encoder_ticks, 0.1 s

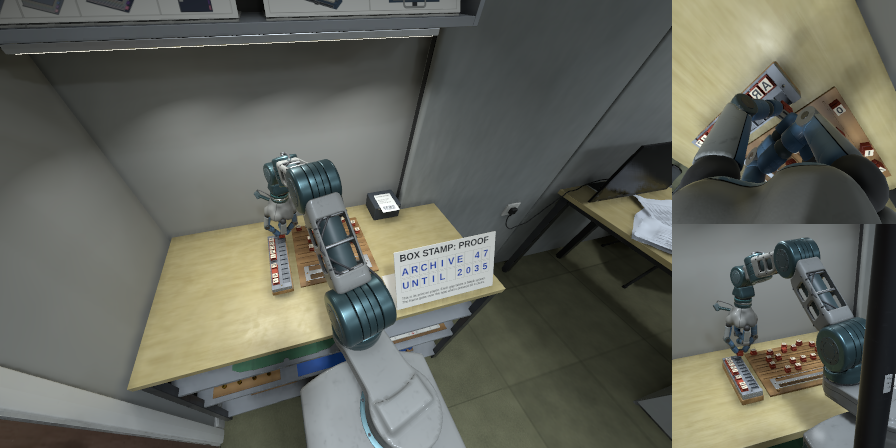R joints -16 3 44 77 -12 58 108, 674 192 81, -1 11 -99, 9 -99 -11, 13, tips 0 -16 157, -23 0 97, 0 16 159, 15 0 128. Torso joints 579. Base. Camera 19 144 753, 68 -17 -71, -24 -97 0
1870,2085,2544,2925,1909,2704,3273,13,0,-16,157,-23,0,97,0,16,159,15,0,128,579,0,0,2048

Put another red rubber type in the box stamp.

1858,2090,2552,2921,1906,2693,3329,0,0,-11,155,-23,0,98,0,8,155,18,0,125,579,0,0,2048
